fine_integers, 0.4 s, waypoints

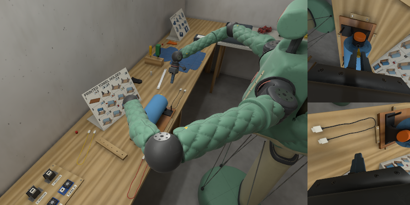R 713 -274 124, 0 42 -91, -1 91 42, 0. L 714 280 202, -1 -34 -94, 100 -3 0, 13. Base. Camera 272 1005 1098, 32 -67 -67, -90 -43 -1
71283,-27393,12377,157,-30662,-6803,0,71434,27996,20162,20651,20055,-3579,1255,0,0,0

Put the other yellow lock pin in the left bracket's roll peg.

71250,-27412,12379,157,-30663,-6802,0,71019,27340,19041,20579,20101,-3593,48,3,-5,-7
